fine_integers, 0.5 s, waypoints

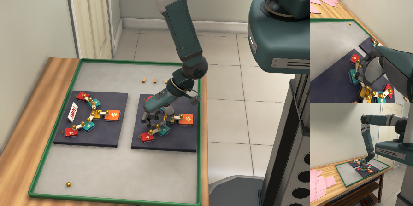R 405 129 42, -1 11 -99, 99 16 0, 2, tips 18 34 106, 18 57 108, 6 44 68. Base. Camera 317 1045 945, 8 -75 -66, -100 -10 -1
40499,12912,4232,-19819,-23314,-1094,161,1781,3417,10586,1836,5746,10803,648,4411,6843,0,0,0

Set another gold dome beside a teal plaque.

40182,12603,3837,-19926,-23277,-1034,0,1811,3573,10496,1923,5485,10658,645,4366,6874,-10,0,1
